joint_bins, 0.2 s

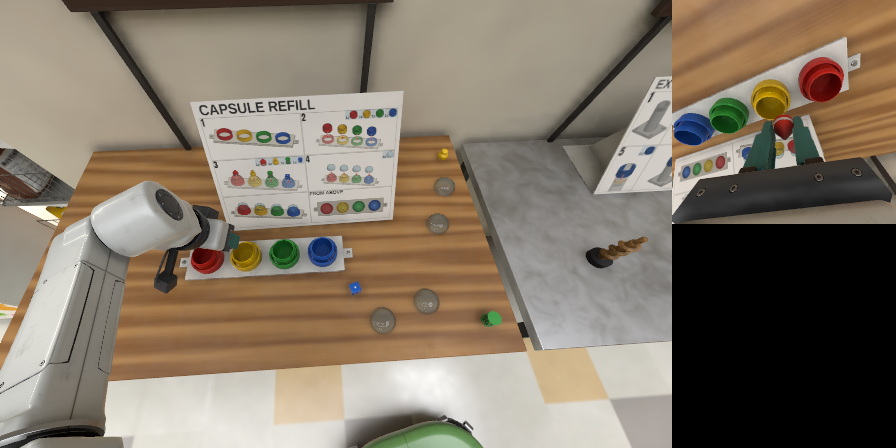R joints -83 74 102 71 -89 -60 36, 787 342 101, 27 -12 -96, 40 92 -1, 27. Torso joints 546. Base. Head -15 62. Camera 504 179 608, 45 -12 -88, -26 -97 0

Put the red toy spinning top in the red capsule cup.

136 122 117 88 117 119 176 57 128 128 128 128 128 128
